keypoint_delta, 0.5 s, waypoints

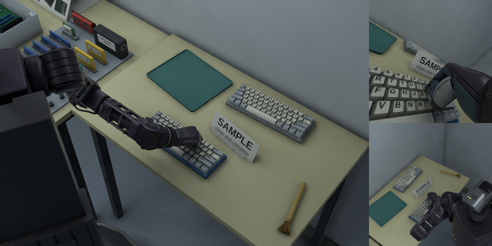R 1 1217 944, 29 94 19, 90 -33 27, 0, tips 18 37 67, 14 40 105, 5 37 63, -9 33 55, -19 33 50. Base. Camera 1260, -2 76 65, 100 2 0

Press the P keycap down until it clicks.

R515500489498500498498500498t500501500i500500500m500500501r500500500l500500500 B500501500
